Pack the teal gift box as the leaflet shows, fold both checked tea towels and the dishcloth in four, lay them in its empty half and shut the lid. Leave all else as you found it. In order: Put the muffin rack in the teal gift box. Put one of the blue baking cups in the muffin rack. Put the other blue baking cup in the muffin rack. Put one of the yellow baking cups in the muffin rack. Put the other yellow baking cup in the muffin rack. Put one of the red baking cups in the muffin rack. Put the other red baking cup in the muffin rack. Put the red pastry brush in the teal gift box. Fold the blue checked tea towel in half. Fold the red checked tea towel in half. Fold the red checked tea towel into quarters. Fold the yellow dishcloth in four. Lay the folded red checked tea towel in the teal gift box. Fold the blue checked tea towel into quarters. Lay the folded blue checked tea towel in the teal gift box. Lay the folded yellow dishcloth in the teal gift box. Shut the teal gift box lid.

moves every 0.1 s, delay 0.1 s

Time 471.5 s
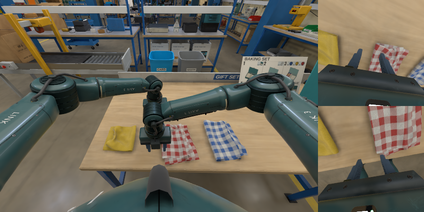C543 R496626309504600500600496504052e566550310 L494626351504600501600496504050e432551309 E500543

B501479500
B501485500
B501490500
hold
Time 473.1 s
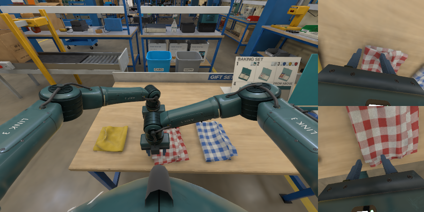C543 R496639310505600500600495504055e564557310 L492638351505600501600495504053e433558308 E500543

L500506500
R500502500
R500500500
L500500500
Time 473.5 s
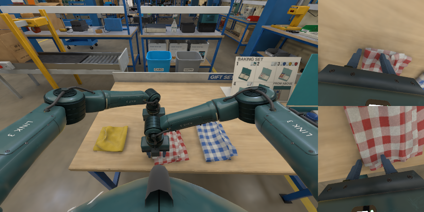C543 R496643310505600500600495504055e563559309 L492642351505600501600495504053e434560308 E500543

hold
hold
hold
R499499500
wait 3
R500501500 L500501500
R500503500 L500502500
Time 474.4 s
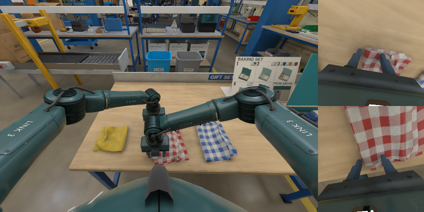C543 R496642310505600500600495504055e563559309 L492642351505600501600495504053e434560308 E500543

R500504500 L500504500
R500503500 L500504500
R500503500 L500504500
R500504500 L500504500
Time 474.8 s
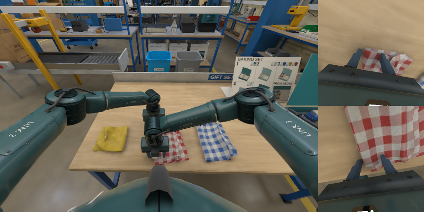C543 R496643310505600500600495504055e563560309 L492643351505600501600495504053e435561308 E500543

R501504500500500500494 L501504500500500500495
R503504500 L502505500
R503503500500500500493 L504505500500500500489
R504503500 L506504500
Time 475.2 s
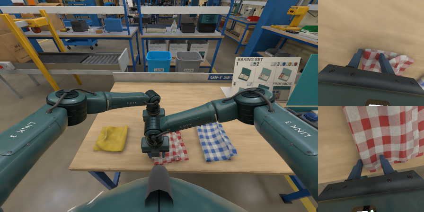C543 R496644310505600500600495504046e563560310 L493644352504600501600496504045e436562308 E500543

R504503500500500501492 L505504500499500500492
R504504500 L504504500
R504504500499500501494 L502504500500500500494
R505503500 L503504499
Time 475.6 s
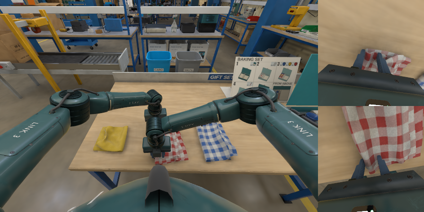C543 R498644310505600501600495504032e565560310 L495643352505600500600495504030e437562308 E500543

R504503500500500500493 L503504499500500501493
R504504500500500500500 L504504500
R505504500500500500493 L504504500500500500492
R506503500 L504504499
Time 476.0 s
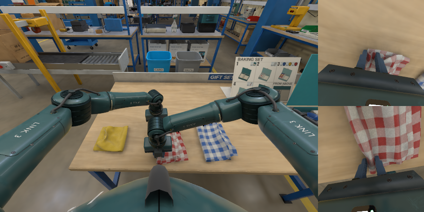C543 R499644311505600501600495505024e566560309 L496643352504600501600496504024e438562308 E500543

R505504499499500500493 L504505499499500500492
R505504499 L505504500
R506504499499500500492 L504504500500500501493
R506504500 L504504500
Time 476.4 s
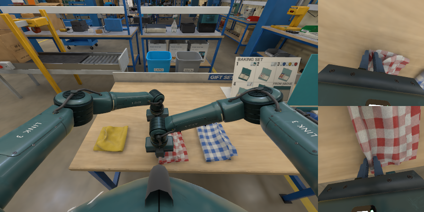C543 R500644311505600501600495505015e567559309 L497643352505600500600495504013e440562308 E500543

R505504499500500500493 L503505500500500500495
R503504499500500500493 L502504500500500500495
R503504499499500500493 L501504499500500500495
hold
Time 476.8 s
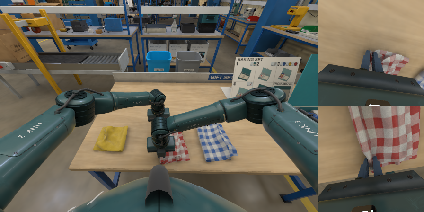C543 R501644311504600501600496505013e568559309 L498643352505600500600495504009e441562308 E500543

hold
L501504500
hold
hold
R502499499 L500499499
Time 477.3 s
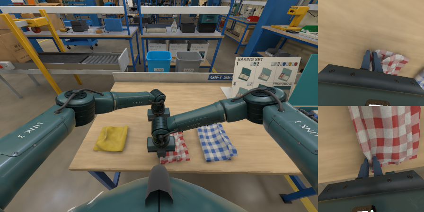C543 R502644311504600501600496505013e569559309 L498643352505600500600495504008e441562308 E500543

R502494499 L500494499
R501487500 L501489500
R500482500 L500484500
R500480500 L500481500
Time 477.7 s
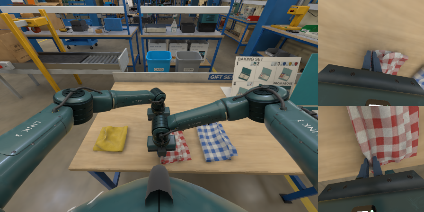C543 R502640310504600500600496505012e570556309 L498639352505600500600495504004e439559308 E500543

R500481500500500500495 L500481500
R500486499 L500485501500500500490
R500490499 L500490501
R500495499
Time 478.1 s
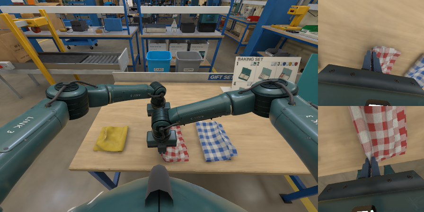C543 R502633310504600500600496504004e571553309 L498633352505600500600495504003e438556309 E500543

R500499499500500500490 L500498501
R500500500
hold
hold
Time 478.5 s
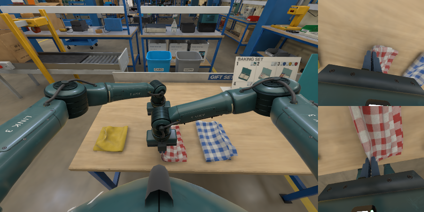C543 R502631310504600501600496505004e571552309 L498631352505600500600495504003e437556309 E500543

hold
R501493499 L501493500
R502484499 L503484500500500501500
R503476500500500501500 L504475500500500502500
R504471500 L505471499
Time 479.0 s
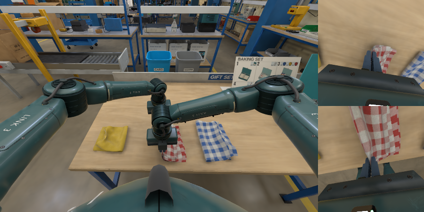C543 R502628310504600501600496504004e572550309 L499628352504600500600496504003e438554309 E500543

R505468500499500502500 L505468499500500502500
R505467499 L505467499
R505468499500500501500 L505467499500500502500
R504468500500500501500 L504468499
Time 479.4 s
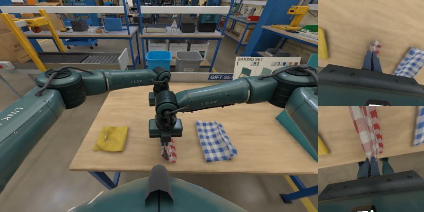C543 R504614310501600500600499504004e577543308 L501614351502600500600498505003e439546310 E500543

R504468500 L505467500
R504467500 L505467500
R504468499 L504468499
R504468499 L504468499
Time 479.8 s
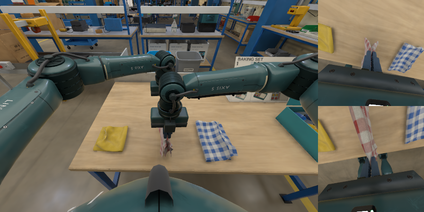C543 R506598310500600500600500504004e581534306 L503598351501600501600499505003e440537309 E500543

R504468499e505480495 L505468500
R504469499 L505469499
R504475499 L503475499
R502483500 L502483500
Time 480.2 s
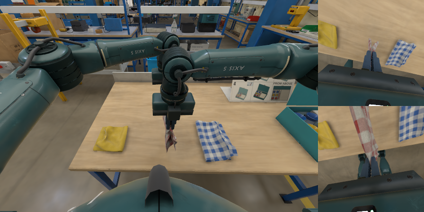C543 R508586310500600500600500504004e583528305 L505586351500600500600500505003e442532309 E500543

R501492500 L501492501
hold
R500500500
hold
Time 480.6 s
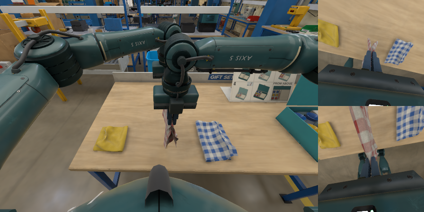C543 R509581310500600500600500504004e583526304 L506581351500600500600500505003e443530308 E500543

hold
hold
hold
L499501500
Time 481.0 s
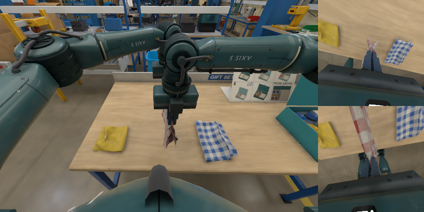C543 R509581310500600500600500504004e583526304 L506581351500600500600500505003e443530308 E500543

hold
hold
hold
hold
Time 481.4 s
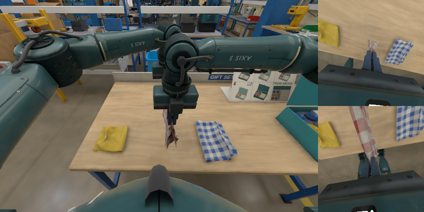C543 R508582310500600500600500504004e583526304 L505582351500600500600500505003e443530308 E500543

hold
hold
R500497499 L501496500500501500500
R500493499 L502493499
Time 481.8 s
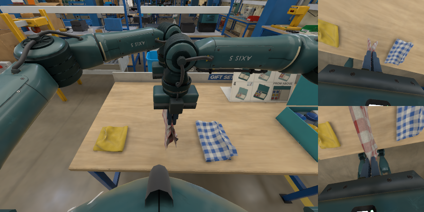C543 R508582310500600500600500504004e583526304 L505582351500600500600500505003e443530308 E500543

R500488498500501500500 L502489498500501500500
R500486497 L502486498500502500500
R500485498500502500500 L502485498
R500486498 L503486497500501500500
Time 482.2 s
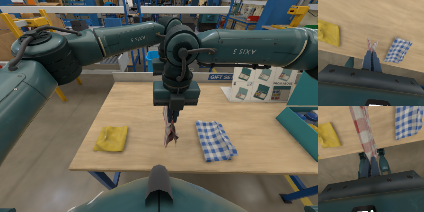C543 R508577310500600500600500503004e583524304 L506577350500600500600500503003e444528308 E500543

R500489498500501500500 L502489498500501500500
R500492499 L501492499
hold
R500498500
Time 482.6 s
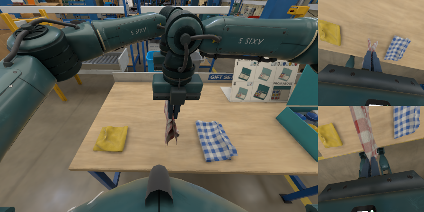C543 R508572309500600500600500501004e583522303 L507572349501600500600499502003e445526307 E500543

L500500500
hold
hold
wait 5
B500498500
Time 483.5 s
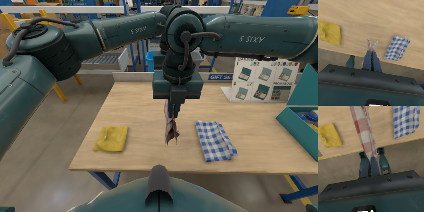C543 R509572309500600500600500501004e583522303 L507572349501600500600499502003e445526307 E500543

B500496500
B500494500
B500493500
B500491500
